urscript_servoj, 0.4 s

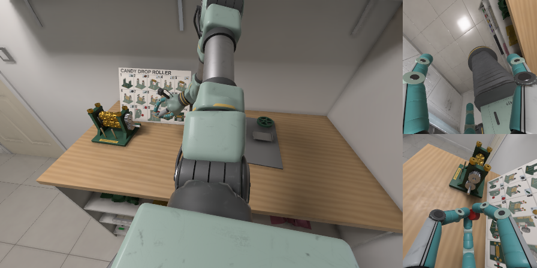R joints -6 124 -69 106 72 51 108, 343 -645 164, 83 -1 -56, -8 -99 -11, 12, tips 0 -9 142, 16 4 146, -16 4 146. L joints 129 10 -94 76 -99 128 -68, 452 11 433, 0 0 -100, 0 -100 0, 142, tips 0 82 147, 71 -41 147, -71 -41 147. Torso joints 402. Base. Head -80 42. Camera 39 -86 584, 13 -73 -67, -98 -18 0
servoj([-0.1131, 2.1704, -1.2005, 1.8448, 1.2497, 0.8884, 1.8858]) # right
rq_move(234) # right
set_thumb([0.000, -0.009, 0.142]) # right
set_index([0.016, 0.004, 0.146]) # right
set_middle([-0.016, 0.004, 0.146]) # right
servoj([2.2483, 0.1810, -1.6351, 1.3185, -1.7353, 2.2382, -1.1846]) # left
rq_move(0) # left
set_thumb([0.000, 0.082, 0.147]) # left
set_index([0.071, -0.041, 0.147]) # left
set_middle([-0.071, -0.041, 0.147]) # left
set_torso([0.402])
set_base([0.000, 0.000, 0.0000])
set_head([-1.3937, 0.7340])

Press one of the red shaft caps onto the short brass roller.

servoj([-0.4436, 2.2353, -0.8220, 1.6263, 0.8081, 0.6600, 1.6098]) # right
rq_move(255) # right
set_thumb([0.000, -0.008, 0.142]) # right
set_index([0.004, 0.002, 0.140]) # right
set_middle([-0.003, 0.002, 0.141]) # right
servoj([2.2480, 0.1823, -1.6334, 1.3217, -1.7347, 2.2375, -1.1816]) # left
set_base([0.000, 0.000, -0.0001])
set_head([-1.3922, 0.7340])
